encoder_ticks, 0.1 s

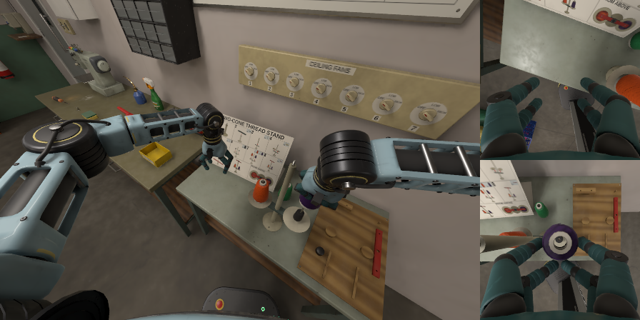R joints 104 53 -94 139 -99 98 25, 377 -179 352, 32 -19 -93, -51 -86 0, 45, tips 19 -30 131, 19 31 131, -19 9 126, -19 -10 126. L joints 91 29 -101 79 -87 80 -50, 540 129 248, 0 0 -100, -17 -98 0, 59, tips 19 37 131, 19 -38 131, -19 -37 131, -19 37 131. Torso joints 760. Base. Camera 133 6 731, 68 6 -74, 8 -100 0
3230,2649,973,3631,919,3161,2334,45,19,-30,131,19,31,131,-19,9,126,-19,-10,126,3084,2374,904,2951,1056,2959,1484,59,19,37,131,19,-38,131,-19,-37,131,-19,37,131,760,0,0,2048

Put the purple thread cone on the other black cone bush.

3221,2647,964,3631,904,3154,2337,30,19,-14,127,19,8,125,-19,8,125,-19,-9,125,3084,2373,904,2950,1057,2959,1483,58,19,37,131,19,-37,131,-19,-36,131,-19,37,131,760,0,0,2048
